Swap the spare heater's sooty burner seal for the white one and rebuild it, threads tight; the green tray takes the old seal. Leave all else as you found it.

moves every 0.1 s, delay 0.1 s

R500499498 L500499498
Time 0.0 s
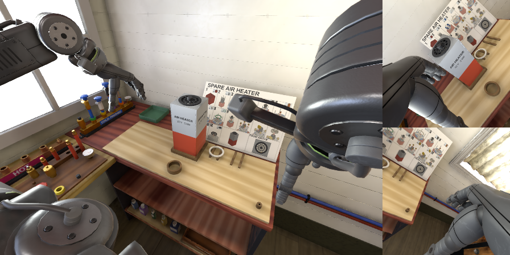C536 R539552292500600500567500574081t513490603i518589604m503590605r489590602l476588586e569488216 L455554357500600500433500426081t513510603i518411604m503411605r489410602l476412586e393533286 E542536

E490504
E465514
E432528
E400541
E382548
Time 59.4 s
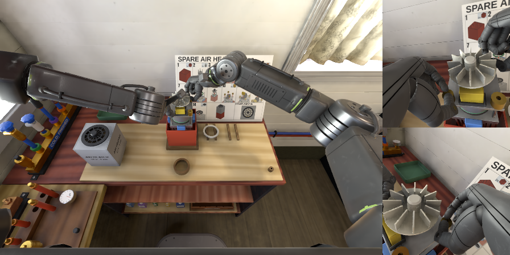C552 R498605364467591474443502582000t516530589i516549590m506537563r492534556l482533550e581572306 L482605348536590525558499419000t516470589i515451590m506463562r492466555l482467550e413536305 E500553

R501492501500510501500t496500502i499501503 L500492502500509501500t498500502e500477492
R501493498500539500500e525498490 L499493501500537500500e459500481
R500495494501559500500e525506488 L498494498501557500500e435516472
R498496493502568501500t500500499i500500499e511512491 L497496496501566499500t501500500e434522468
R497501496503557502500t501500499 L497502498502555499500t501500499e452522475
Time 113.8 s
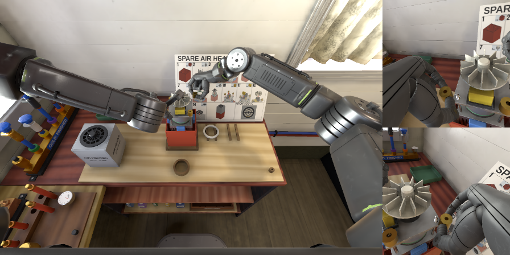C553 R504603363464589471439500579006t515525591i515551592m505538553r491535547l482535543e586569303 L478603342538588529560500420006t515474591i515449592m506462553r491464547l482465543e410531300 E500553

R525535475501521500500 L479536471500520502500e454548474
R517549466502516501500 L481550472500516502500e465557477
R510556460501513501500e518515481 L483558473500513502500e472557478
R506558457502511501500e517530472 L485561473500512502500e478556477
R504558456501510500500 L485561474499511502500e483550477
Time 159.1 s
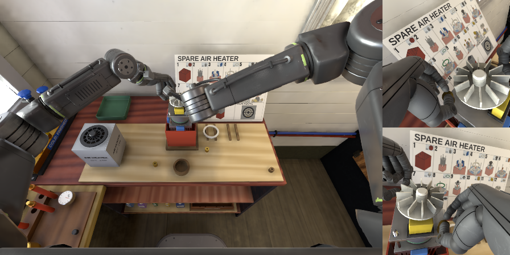C553 R498602346464590525559501580000t514530591i515549592m506536562r492534555l482533550e568528308 L482603363533591473442497418000t514470591i515451592m505464562r492466556l482467550e405573297 E500553

R502513499501501499500e489501502 L502512499502501498500
R503510499500468500500e530505498 L502510497501467500500
R503509500499445500500e564518494 L501509496500443501500e471504479
R503508501499433500500e574520488 L502509496500432500500
R502503501500441500500t498499502 L503504497501440498500
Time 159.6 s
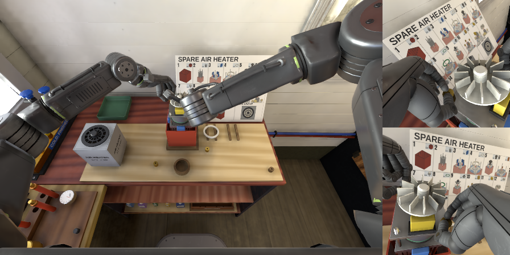C552 R498605348461590519544500590000t516531589i516549590m506536562r492534555l482533550e566528309 L482605364538591481459499409000t515469589i516451590m505464562r492466556l482467550e405574298 E500553

R502495501501461500500t497499502 L503495498501460498500
R501491500501492500500i499501503 L503492499501492498500i499500502
R501492499500525500500t496498502e483497505 L502492500500527499500t500501502i499500502
R500493496500550500500t498499501e457496513 L501493500500553499500
R499496494501564500500t500500499i500500499e435493515 L499494500500566499500i500501500
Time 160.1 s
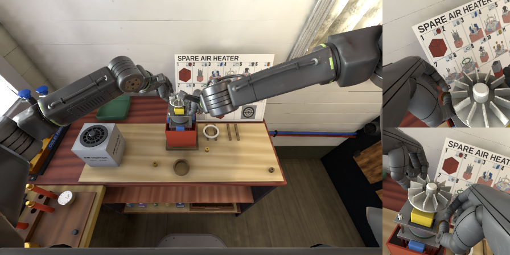C553 R498603346457590509521501598001t514530591i515549593m506536562r492534555l482533550e578529304 L482603362541591490482498402000t514470591i515451593m505464562r492466556l482467550e402574294 E500553

R498500495502561499500e428492512 L500498501501563497500i500500499
R498508497502543499500e443498508 L502506500502544497500t500500499
R500514499501515499500t501500500e474502504 L503512499502515497500
R502512499500480500500e516504499 L501511498501479500500
R503509499499453500500e554514495 L501509496500451501500e475509480
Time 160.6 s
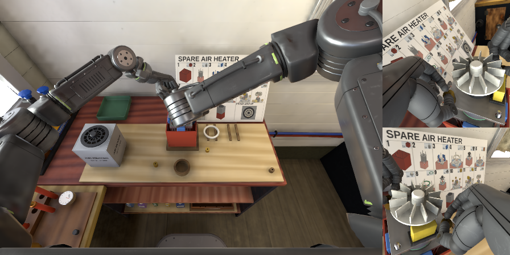C553 R498605346470590532572499569000t515530589i515549591m506536562r492534555l482533550e558527309 L482604363531590469429500429001t515470590i515451591m505464562r492466556l482467550e410573300 E500553

R503508501499435500500e576525490 L501509495500434501500e477515479
R503505501500435500500t498499502i500499502 L502505496501434499500t500500502i500501502e489518485
R502497501501452500500t497499502 L502497497502452498500
R502491500501480500500i499500503 L502492499502480498500t500500503
R500491499501517500500t495499502i499500503 L502492500500518499500i500501502
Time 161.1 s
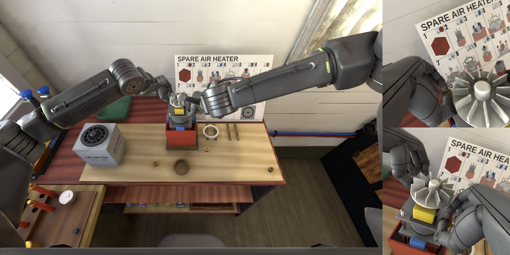C553 R498604347457590503508500600000t517530590i516548591m506536562r492534555l482533550e579531306 L482604364542591498496499400000t515469590i516451591m505464562r492466556l482467550e403577295 E500553

R500493497501546500500e463499512 L502493500500548499500t499501502
R499496495501564500500t499500500i500500499e436494516 L500494500500567499500t500501500
R498499495501565500500t501500499e425489513 L500497500501567497500t500500499i500500499
R498507497502547500500t502500499e440495509 L501504501502549496500
R500513498501519499500e469500504 L502511499502520497500
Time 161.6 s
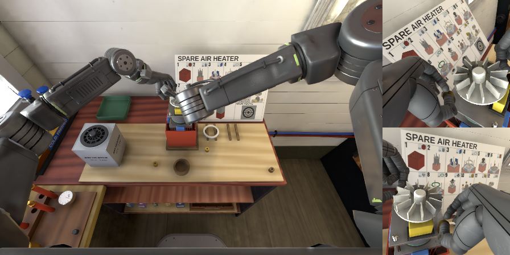C553 R498603346466590528565501576000t513530591i515549592m506536562r492534555l482533550e566529308 L482603363532590471436497423000t514470591i516451592m505464562r492466556l482467550e407574298 E500553

R502512499501484499500t501500500e508500499 L502511498501483499500
R503509499500456500500e545507495 L501509496500453501500
R503508500499438500500e571519490 L501509496500436501500e473506479
R503506501499434499500i500500502e571518486 L502507496501433500500
R503499501500450499500t497499502 L502499497502450498500t499501502i499500502
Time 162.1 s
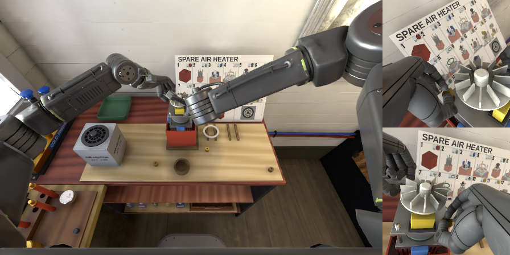C552 R498605348459590516536500593000t517531589i516549590m506536562r492534555l482533550e569529309 L482605364539591485468498405000t515469589i516451590m505464562r492466556l482467550e404574298 E500553

R502492500501474500500i499500503 L502492499501474498500t499501503i499501503
R501491499501509500500t496499502e497497500 L502492500500510498500
R500492498501539501500t496499501i499501502e471499510 L502493500500541499500
R499495496501560501500t499500500i500501500e448503517 L501494500500562500500
R498498495501567500500t501500499i500500499e427493515 L500495500501570498500t500500499i500500499
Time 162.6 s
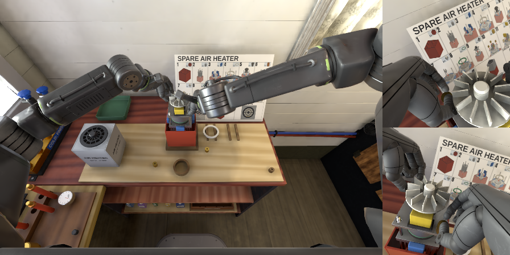C553 R498603346458590512529501596000t513530591i515549593m506536562r492534555l482533550e578530305 L482603362540591486474497404000t514470592i515451593m505464562r492466556l482467550e402574294 E500553

R498505496501552499500e434492510 L500502500502555497500
R500512498501529499500e456496505 L502510500502531496500
R501513499501494499500e496498500 L501512498502493499500
R503509499500463500500e534501495 L501509497501461501500
R503508500499442500500e565516491 L501509496500440501500e472505479
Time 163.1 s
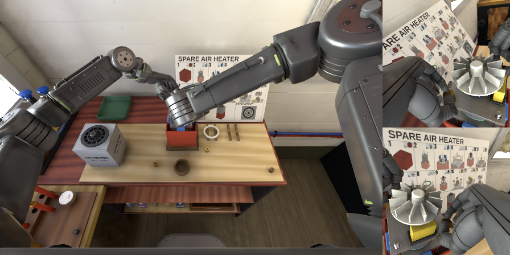C553 R498605347468590531568499573000t515530589i515549591m506536562r492534555l482533550e559528309 L482604363532590471433500426000t515470589i515451591m505464562r492466556l482467550e410574300 E500553

R502507501499432500500e573520487 L502508496500431500500
R502501501500444500500t498499502 L502502497501443498500t499500502
R502494500501465500500t497499503i499500503 L502494498
R501491499501499500500 L502492499501500498500t499500503i499501503
R500492498501531500500t496499502e479498507 L502493500500533499500
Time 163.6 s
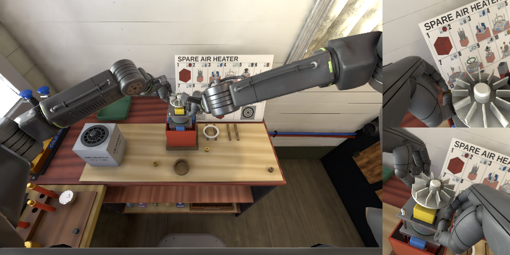C553 R498604347457590502506500600000t516530591i515549592m506536562r492534555l482533550e580531305 L482604363542591499499499400000t514470590i515451591m505464562r492466556l482467550e402575295 E500553

R500494496501554500500e450495514 L501494500500557499500i500501500
R499496495501566500500t500500499i500500499e426484513 L500495500500568499500t501500500i500500499
R498497495502558500500t501500499e427483508 L500494501502560497500t501500499
R499498497502538499500e448487503 L502495500502540496500
R501499498501519499500
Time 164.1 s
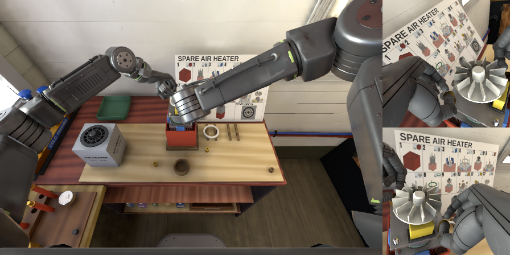C553 R498602346468590530568500573001t514530591i515549592m506536562r492534555l482533550e563527308 L482603363531590469433498426000t515470591i515451592m505464562r492466556l482467550e408572299 E500553

R502499498
hold
L501499498
R500501499 L500501499
R500507500 L499508499500501501500
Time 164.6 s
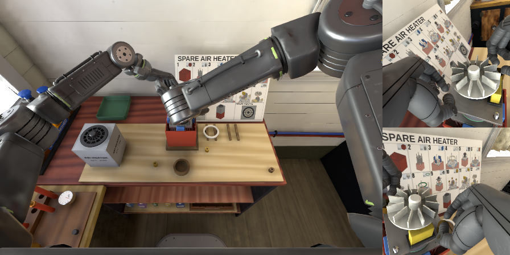C553 R498602346472590533576500565001t514530591i515549592m506536562r492534555l482533550e556525308 L482602362529590467425500434000t515470591i515451592m505464562r492466556l482467550e410572301 E500553

R501514500500496500500 L499514499500497501500e499503498
R502513500500478501500 L499514498500478501500e483501489
R502509500499456501500e549510497 L499510497500455501500e472502481
R502508501499439500500t500500501e572521492 L500509496500438501500e472509478
R502507502499433500500 L501508496500431499500
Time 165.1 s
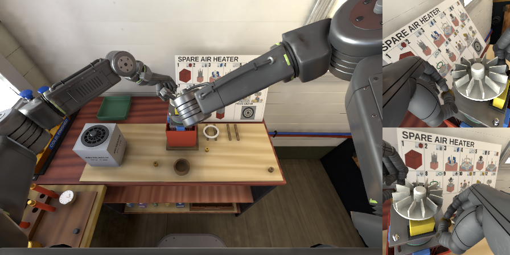C553 R498605347463590524555500583000t516530589i515549590m506536562r492534555l482533550e562527309 L482605364535591477446499416000t516469589i515451590m505464562r492466556l482467550e407573300 E500553

R502500501501447500500t498500501 L501501498501445498500t498501502
R502493500t497500502i500500503 L501493499501468497500t498502502
R501491499501503500500t496500502e502495498 L501492500500504498500i500501503
R500491498500534500500t496499502e475497508 L500493500499536499500
R499494496500556500500t499500500e449497515 L500494500500558500500i500501500
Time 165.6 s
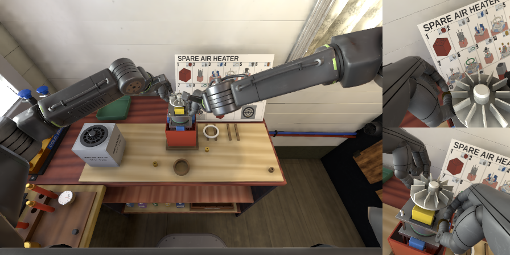C553 R498603346457590505512500599000t514530591i515549593m506536562r492534555l482533550e580529304 L482603363542590495491499400001t514470591i515451593m505464562r492466556l482467550e402574294 E500553

R498497495501566500500t501500499i500500499e429493515 L500495500501568499500i500500499
R498503496501557499500e431492510 L501499501501558497500t501499500
R499511497502536499500e450500507 L502508500501538497500
R501514498501503499500e489505503 L502512499501503498500
R503510499500469500500e530507498 L501510497501468500500e480507485
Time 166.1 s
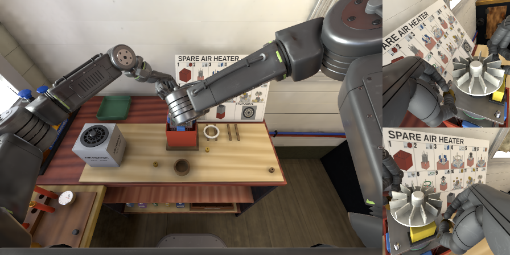C553 R498604346470590532573500568000t514531590i516549591m506536562r492534555l482533550e559527308 L482604362529590467427499432000t515470590i515451592m505464562r492466556l482467550e410572300 E500553

R503508499499445500500e565519493 L501509496500443501500t499500500e473513477
R503507501499433500500e576524488 L501509496500431500500e480517480
R503503501500441500500t498499502i499500502e562516486 L502503497501439499500
R503495500501461500500t497498502 L502495498502459498500t498501502
R502491499501493500500i499500503 L502492499501493498500i499501503
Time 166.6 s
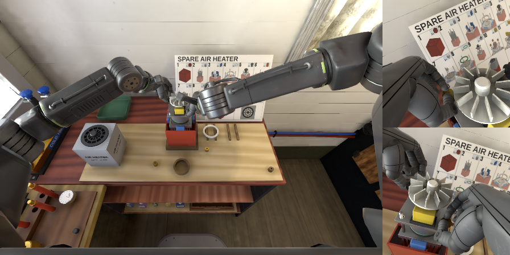C553 R497605347457590505513501599000t517531590i516549590m506536562r492534555l482533550e577532307 L481604364542591495490499400000t515470589i516451590m505464562r492466556l482467550e402576296 E500553

R500491498501527500500t496498502e483498506 L502492500500529499500t499501502
R499493497500553500500t499499501e453495514 L501493500500556500500t500500502
R498496496501567500500t500500499i500500499e426484514 L500494501501570499500t501500500i500500499
R498502496501560500500t501501499e425485510 L500498501501563497500
R499510497502540499500e444493506 L501507500502542496500
